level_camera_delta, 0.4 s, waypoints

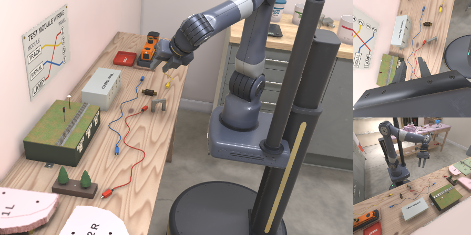R -6 510 1080, -42 77 48, 90 28 35, 33. Base. Camera 771, 5 54 84, 100 -10 0

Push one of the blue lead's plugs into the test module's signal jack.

R465509465452506485500 B500500500
